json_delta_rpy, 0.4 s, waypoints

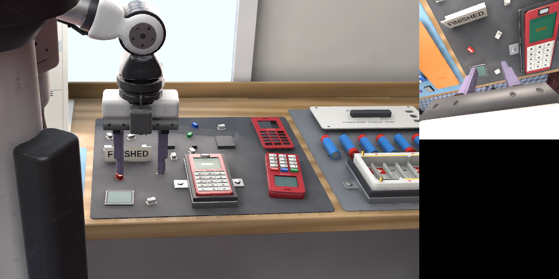R 617 48 48, 1 0 -100, 51 -86 1, 52. Base. Camera -142 -391 554, 82 35 -46, 42 -91 5

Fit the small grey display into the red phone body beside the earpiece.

{"arm": {"position": {"x": -35.7, "y": 16.9, "z": -33.4}, "rotation": {"roll": -0.1, "pitch": 0.6, "yaw": -0.8}}}
